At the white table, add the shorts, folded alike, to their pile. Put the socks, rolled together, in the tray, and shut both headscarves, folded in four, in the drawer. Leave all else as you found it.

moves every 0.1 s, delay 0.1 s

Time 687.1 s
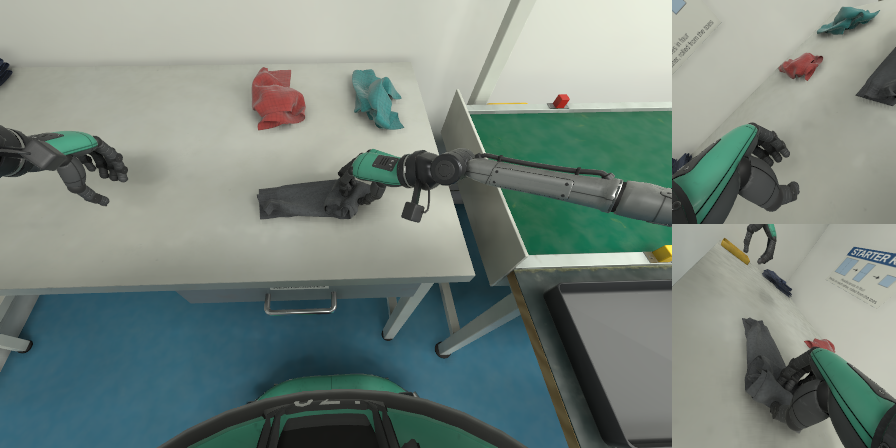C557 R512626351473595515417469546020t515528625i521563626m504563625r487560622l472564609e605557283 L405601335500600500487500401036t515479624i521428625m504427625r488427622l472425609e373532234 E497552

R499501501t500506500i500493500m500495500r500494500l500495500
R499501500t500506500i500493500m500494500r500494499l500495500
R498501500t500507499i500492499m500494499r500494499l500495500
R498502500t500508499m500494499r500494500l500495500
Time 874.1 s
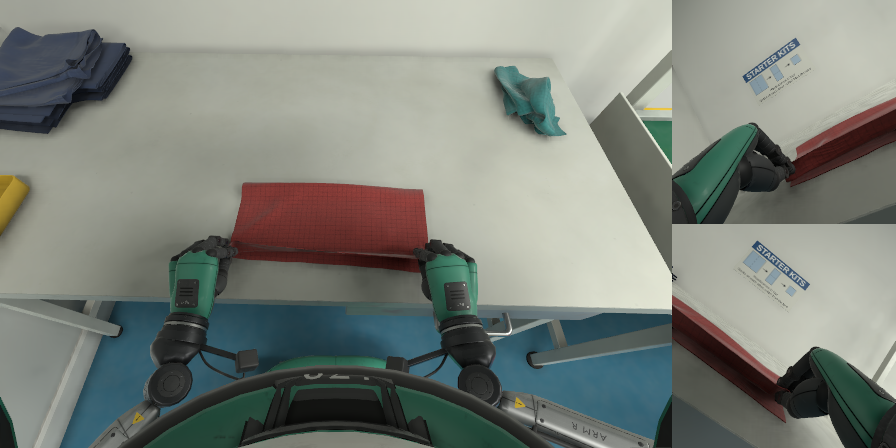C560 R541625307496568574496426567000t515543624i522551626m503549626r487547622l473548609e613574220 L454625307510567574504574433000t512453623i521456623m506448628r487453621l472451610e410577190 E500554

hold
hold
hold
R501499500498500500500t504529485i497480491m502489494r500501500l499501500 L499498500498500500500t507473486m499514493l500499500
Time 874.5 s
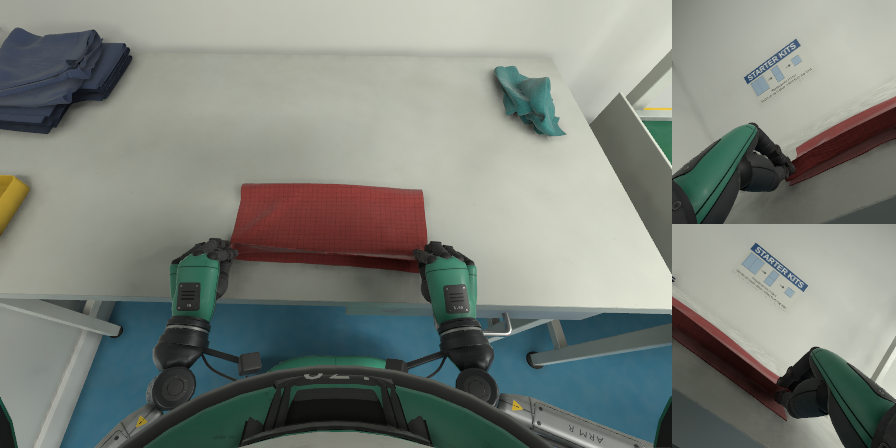C560 R541625307495567574496426567000t515543624i522551626m503550626r487547622l473548609e613575220 L454626307510566574504574433000t512453623i521456623m506448628r487453621l472451610e411577190 E500554

R501497500496500500500t503519491i498489495m501496496r500505500l499505501 L499497500496500500500t505484492i499504498m499508495r500495501l499495500
R500495500495500500500t501500498i499503499m500508499r500511500l499511501 L499496499495500500500t504504499i501490501m498496496r500491500l499488500
R500495500495500500500t500487500i499511499m499514500r500515501l500517501 L499496499496500500500t503517501i501483502m498489497r500487500l500484500
Rt500484502i499510499m500512500r501509500l500512500 L499496500497500500500t504520502i501483501m499490499r501490500l500490500
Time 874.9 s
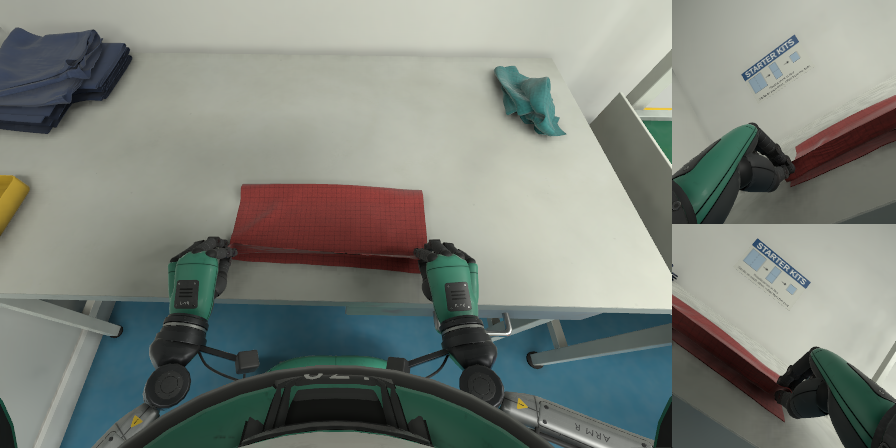C560 R541625306495570571496429570000t515544623i522554627m504552625r487551622l472553610e614573221 L454625307510570571504571430000t512452622i521454624m505446628r487449622l471446610e412576188 E500554

Rt500484502i499511499m500509500r500508500l501506499 Lt505521503i500487502m499491499r500492500l500493500
R500499501t500494501i500504500m500503500l501503499 L500499500t501507501i499494500m500496499r500494500l501497500
Lt500500501m500499499
Lt499497500m500501500
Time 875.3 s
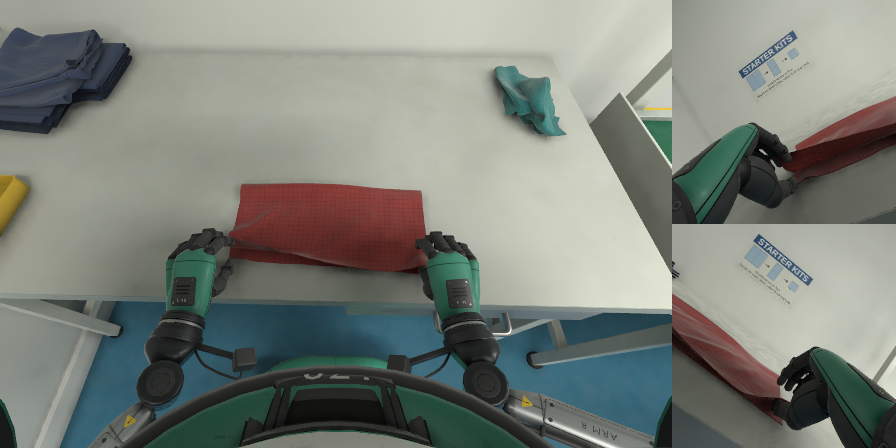C560 R541624306495572569496430572020t515530624i521566625m504565625r488564622l473565609e615573221 L454624306510571569504569428022t516474624i521437625m504435625r488437622l472434610e414576186 E500554

hold
Rt499499500
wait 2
R500500500
hold
R502500499 L499500498
R504499497t500498501m500499500 L499500496500499501500
R508499496 L498500492500498502500
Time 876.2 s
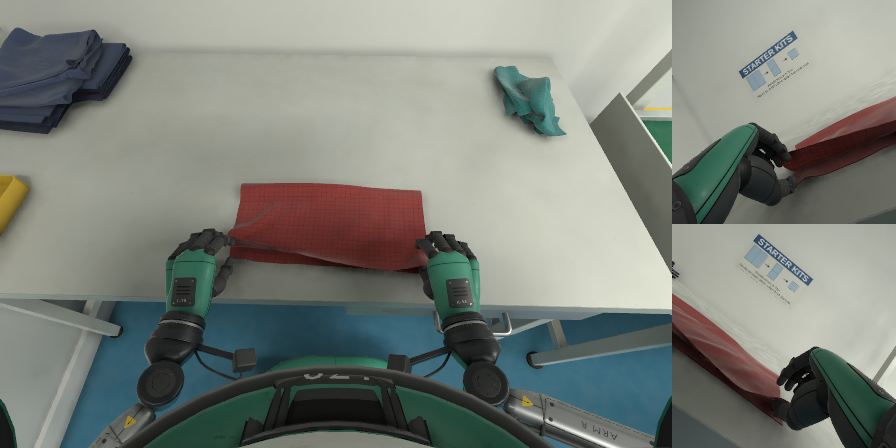C560 R541624306495572569496430572020t515530624i521565625m504565626r487565622l473567609e615572221 L454624306510571569504569428020t515471624i521436625m504436625r488435622l473434610e414576186 E500554

R510499495501500500500 L498500490500497503500
R511499494 L498500489500497503500
R510498494 L498499490500497503500
R511498494501499500500 L496499490501498503500
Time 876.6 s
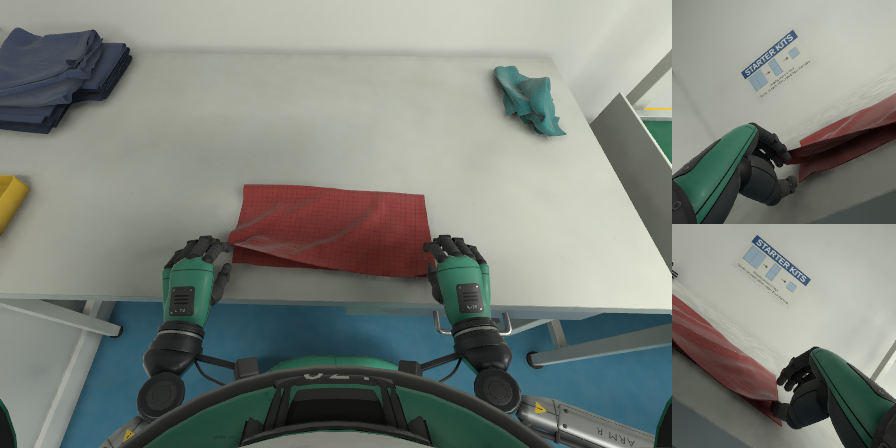C560 R544623304495571570496430571021t515529625i521565625m504564626r487565622l473567609e617569221 L453624303505572570504570428020t515471624i521436625m504436625r488435622l473434610e414573184 E500554

R511498495 L495498490501499503500
R511498495500498499500t500501499 L495498490502500503500
R511498495 L495498491502500503500
R509498496500499500500 L496499493
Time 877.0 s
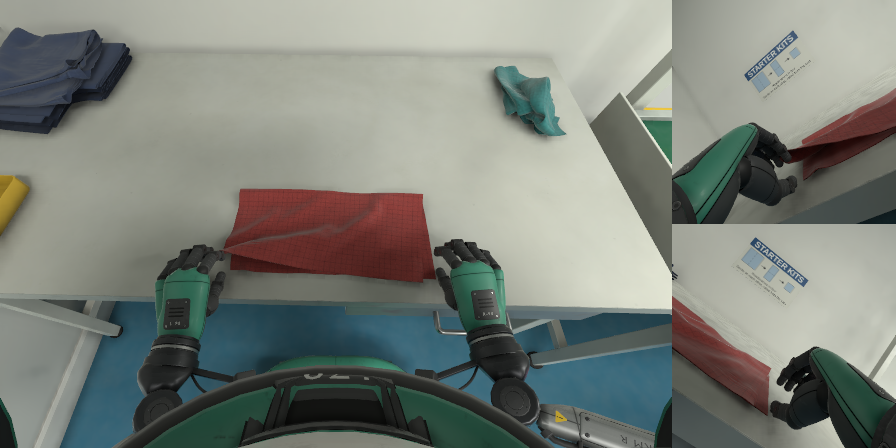C560 R549622302494571570494429570021t515528625i521565625m504564626r487565622l473567609e621563222 L451623299501571571503571429020t515471624i521436625m504436625r488435622l473434610e413570182 E500554

R507499497500499500500 L496498495501500502500
L498498497
hold
hold
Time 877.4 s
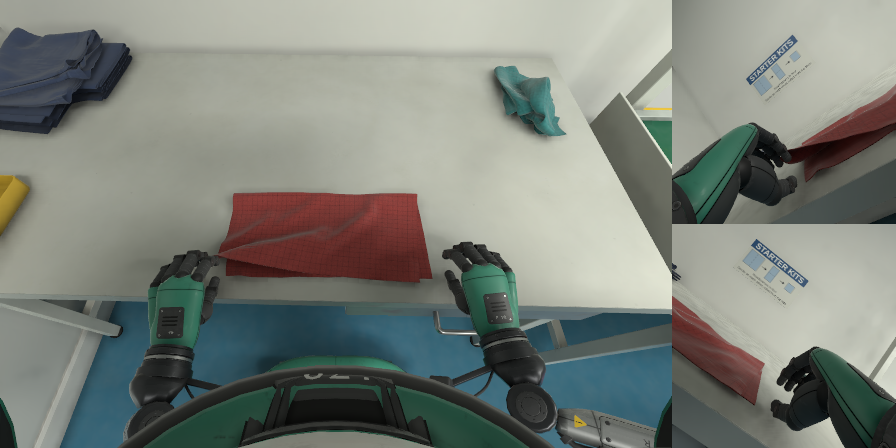C560 R552622301493571570493430571020t515529624i521565625m504564626r487565622l473567609e623559223 L449623296499569572500572431020t515471624i521436625m504436625r488435622l473434610e410568182 E500554

hold
hold
R497499500 L501500501
R493498501 L502499503
R488496502 L504499505499500500500
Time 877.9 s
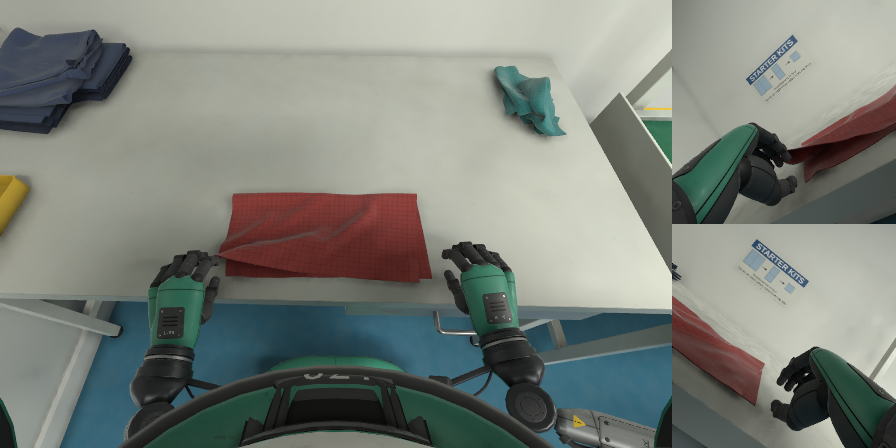C560 R551622301494571570493429571020t515529624i521565625m504564626r487565622l473567609e623559223 L450623297499569572500572431020t515471624i521436625m504436625r488435622l473434610e410568182 E500554

R484495504499500500500 L505498506498500500500
R482495504 L506498507e513506496
R482496504 L506498507499500500500
R482497502 L505498507499500500500
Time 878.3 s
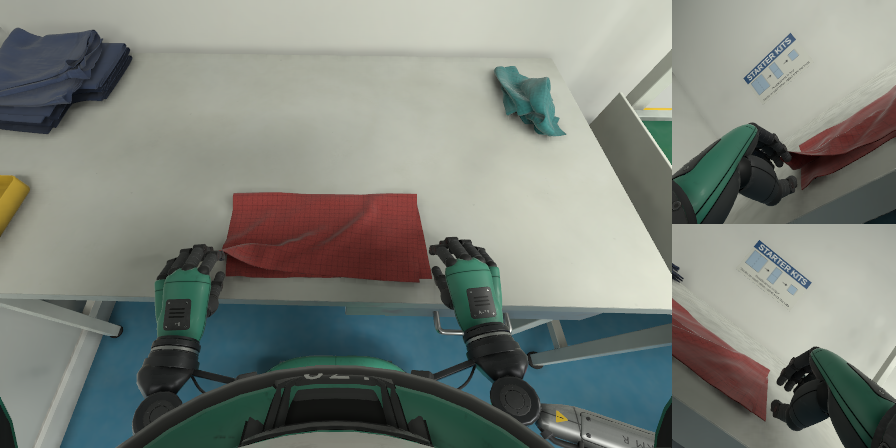C560 R545620302494572570493430571020t515529624i521565625m504564626r487565622l473567609e620564221 L452622299499571571500571429020t515471624i521436625m504436625r488435622l473434610e414570181 E500554

R482499502499500500500 L505499506498501500500
R481500501 L505501506
R482501501 L505504505
R485504501 L504506503
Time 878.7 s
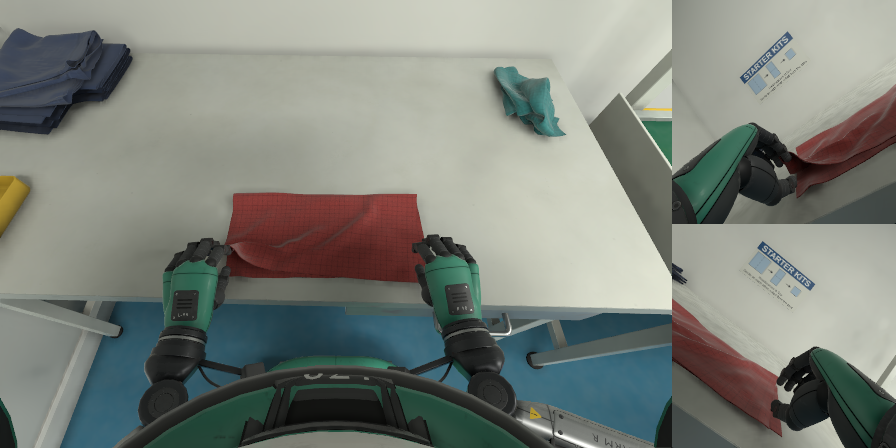C560 R537620303494572569493431572020t515529624i521565625m504564626r487565622l473567609e616571220 L454623302499572570500570428020t515471624i521436625m504436625r488435622l473434610e418573181 E500554

R489507501 L503507502
R494509500 L502506501
R498509500 L500505501
R500506500
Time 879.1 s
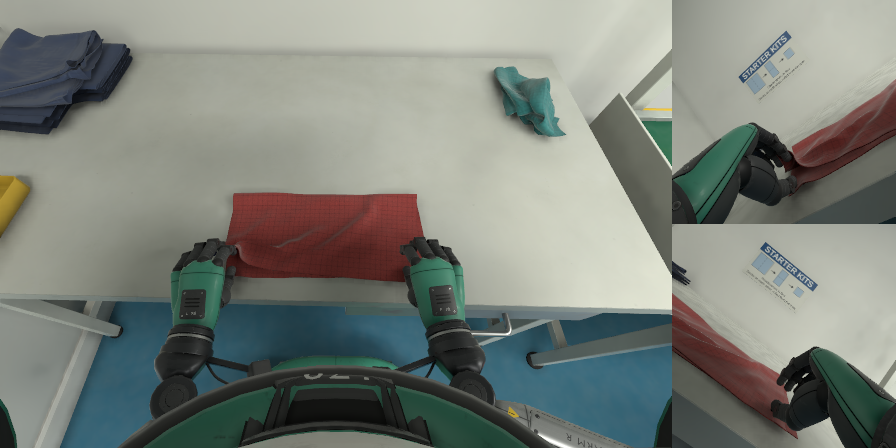C560 R534623303494572569493431572020t515529624i521565625m504564626r487565622l473567609e611576219 L455625302500572570500570428020t515471624i521436625m504436625r488435622l473434610e419575182 E500554

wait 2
Rt500498501 L500500500
Rt500497501 Lt500501500
L500501500t500502500
L500503500
Rt500496501 L500503500
